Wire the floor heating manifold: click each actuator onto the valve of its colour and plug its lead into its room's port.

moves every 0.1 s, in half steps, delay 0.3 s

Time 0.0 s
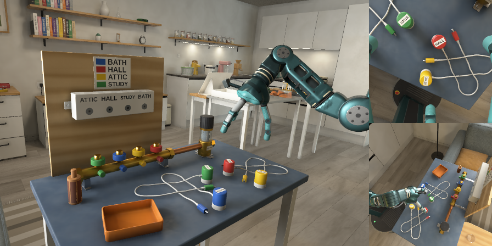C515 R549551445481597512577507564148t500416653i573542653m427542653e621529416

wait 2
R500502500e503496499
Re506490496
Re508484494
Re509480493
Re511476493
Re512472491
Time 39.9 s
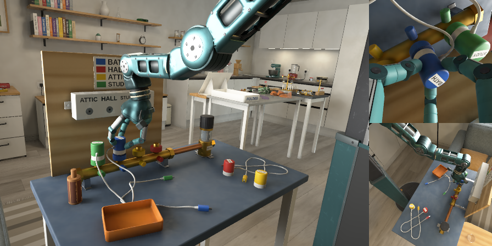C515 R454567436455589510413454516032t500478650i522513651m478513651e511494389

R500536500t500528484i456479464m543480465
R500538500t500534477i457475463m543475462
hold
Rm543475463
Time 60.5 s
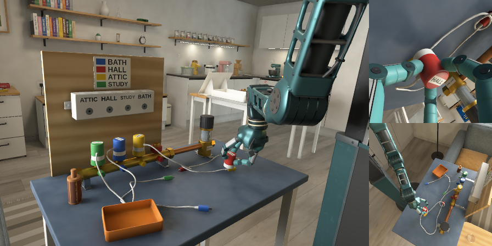C515 R549574453465581547435443551032t500480650i522513651m477513651e557519369

R540400499522500484500i456477461m546475459
R540400499524498487500i456477461m546475459
R540402499524498487500i456477461m546475459
R542402500524500487500i456477461m546476459
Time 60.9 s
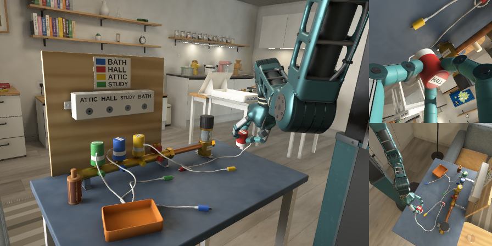C515 R558552453475577559428445542032t500480650i522513651m477513651e558520364

R540402501525500488500i455477461m546476459
R540400499525498488500i455477461m546476458
R540400499525498488500i455477461m546476458
R542402500527500490500i455477461m546476458
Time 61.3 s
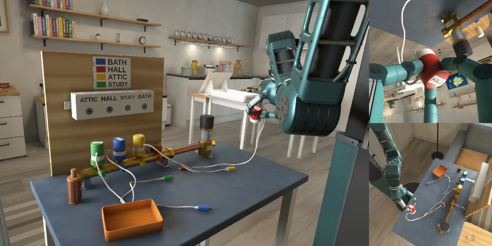C515 R566534453481569570423445533032t500480650i522512651m477513651e559520363

R542404500526500492500i455478461m546476459
R538410501523498493500i455478461m546476458
R532422500521498495500i455478461m546476458
R523442500517500495500i455478461m546476458
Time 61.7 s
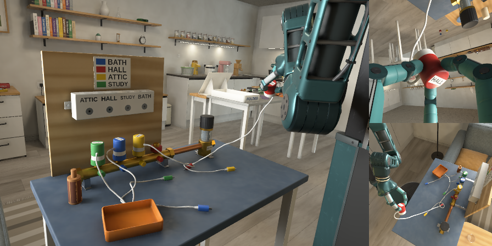C515 R576509453485554583418447520032t500480650i522513651m477513651e562519367

R517462500511500498500t500530481i455478461m546476458
R508480501i455478461m547476458
Ri455478461m547476458
Ri455478461m547476458
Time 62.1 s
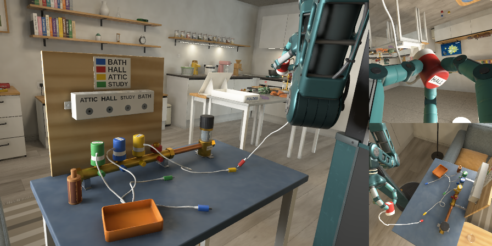C515 R581497453487545588416448514032t500480650i522513651m477513651e565518371

Ri455478461m547476458
Ri455478460m547476457
Ri454478460m547476457
Ri454478460m547476457
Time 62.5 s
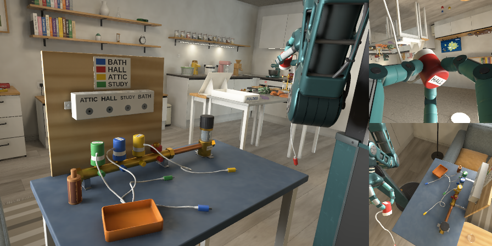C515 R582495453486544589416447513032t500479650i522513651m477513651e565517372

Rt500530482i454478460m547476457
Ri454478460m547476457
Ri454478460m547476457
Ri454478460m547476457
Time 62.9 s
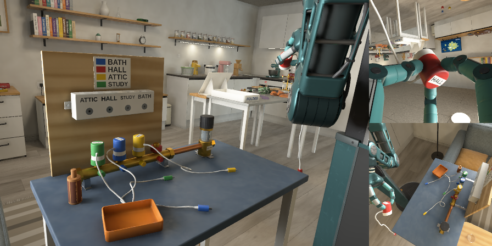C515 R582495453486544589416447513032t500479650i522512651m477513651e565517372

Rt500529482i454478460m547476456
Ri454479460m547477456
Ri454479460m547477456
Ri454479460m547477457
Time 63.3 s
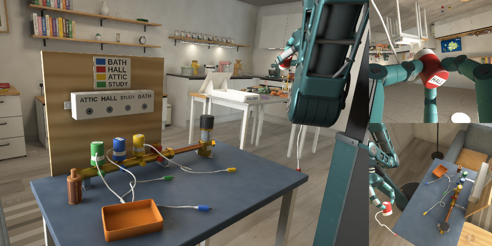C515 R582495453486544589416447513032t500479650i522512651m477513651e565517372

Rt500529483i454479460m547477457
Ri454479460m547477457
Ri454479460m547477457
Ri454479459m547477456
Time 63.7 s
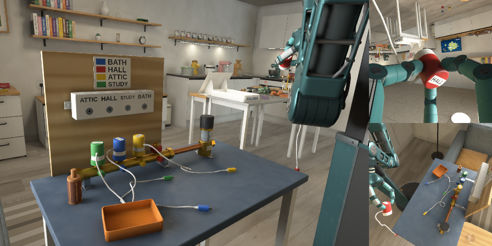C515 R582495453486544589416447513032t500479650i522513651m477513651e565517372

Ri454479459m547477456
Ri454479459m547477456
Rt500528483i454479459m547477457
Ri454479459m547477457
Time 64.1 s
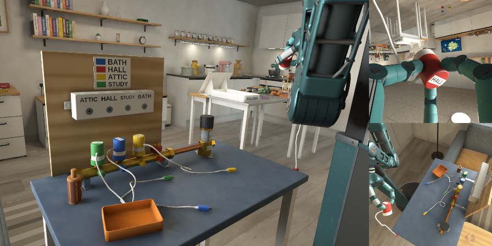C515 R582495453486544589416447513032t500479650i522513651m477513651e565517372

Ri453479460m547477457
Rt500528484i453479460m547477457
Ri453479459m547477457
Ri453479459m547477457
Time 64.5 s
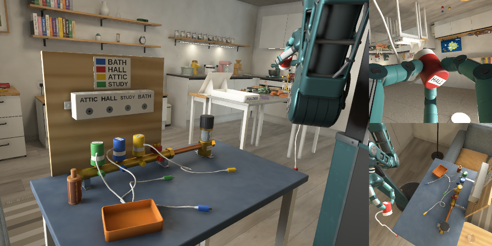C515 R582495453486544589416447513032t500479650i522512651m477513651e565517372

Ri453479459m547477457
Ri453479459m547477457
Ri453479459m547477457
Ri453479459m547478457
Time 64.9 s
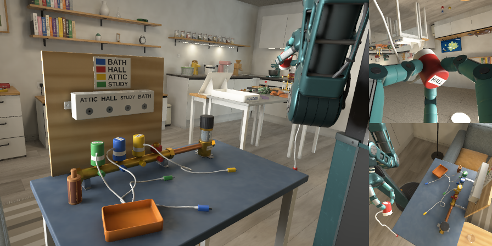C515 R582495453486544589416447513032t500479650i522512651m477513651e565517372

R498500499t500527484i453479458m548478456
R479502499500496500500i453479458m548478456
R458504500499492504500i453479459m547478457
R432508502499486508500i453479459m547478457
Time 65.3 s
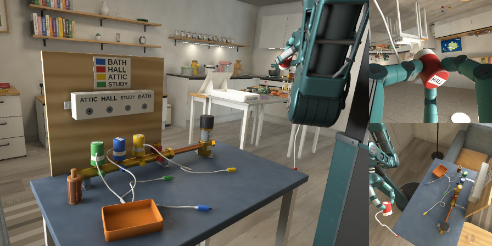C515 R582496453486544589416447513032t500479650i522512651m477513651e565517372

R410510503499482510500t500527485i453479459m548478457
R398510502499480510500i453479458m548478456
R393510503499478510500i453480458m548478456
R393512503496478511500i453480459m547478457
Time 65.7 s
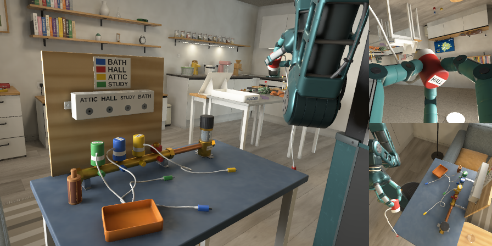C515 R568497454476544587418444506032t500479650i522512651m477513651e561518370

R395514504495478513500i453480458m547478457
R395516504494480513500i453480458m548478456
R397520504492482512500i453480458m548478456
R398528507489486513500t500526485i453480458m548478456
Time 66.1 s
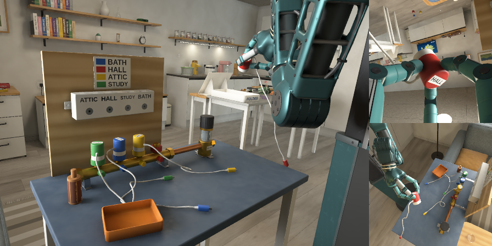C515 R542500455458543580423436494032t500479650i522512651m477513651e556518370

R402538508487492514500i453480458m547478457
R412556510480504516500i453480459m547478457
R426570510473516518500i453480459m548478457
R445582511467526522500i453480458m548478456
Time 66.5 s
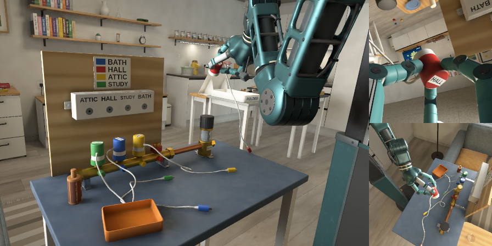C515 R522506456448544573430429493032t500479650i522512651m477513651e551518371

R463590508464532524500t500526486i452480458m548478456
R466594501461532520500i453480459m548478457
R459594490463530515500i453480459m547479457
R450590478466524507500i453480458m548479457
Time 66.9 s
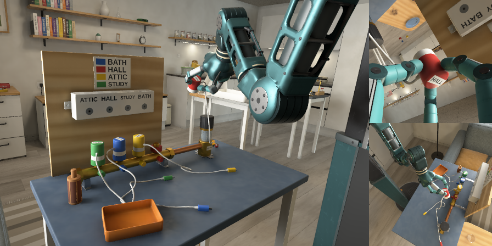C515 R509526459454554570445420526032t500479650i522512651m477513651e547517372

R441586469466516499500i452480458m548478457
R433578468467508493500i452480458m548479457
R429572473468506489500i453480458m548479457
R427560496469504487500i453481459m548479457
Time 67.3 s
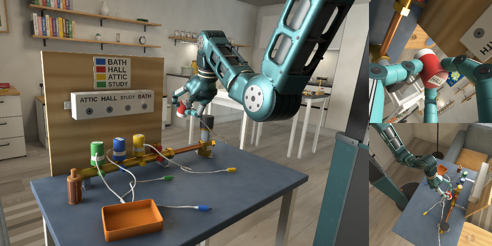C515 R499544455461568563454427551032t500479650i522512651m477513651e542516373

R431544521470504489500t500525486i452481458m548479457
R450522529477502492500i452480458m548479457
R471510524485500495500i452481458m548479456
R487502514492500497500i452481459m548479457
